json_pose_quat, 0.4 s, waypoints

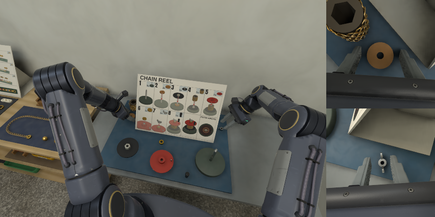R 598 -147 68, -21 45 -87, 91 42 0, 34. L 536 368 28, 38 -32 -87, -64 -76 0, 68. Base. Camera 49 24 728, 63 19 -75, 29 -96 0
{"right": {"position": [0.598, -0.147, 0.068], "rotation": [0.217, -0.520, -0.814, -0.138], "gripper": 0.034}, "left": {"position": [0.536, 0.368, 0.028], "rotation": [0.091, 0.908, -0.331, 0.242], "gripper": 0.068}, "base": [0.000, 0.000, 0.000]}

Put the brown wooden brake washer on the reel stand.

{"left": {"rotation": [0.089, 0.908, -0.331, 0.240], "gripper": 0.028}, "base": [0.000, 0.000, 0.001]}
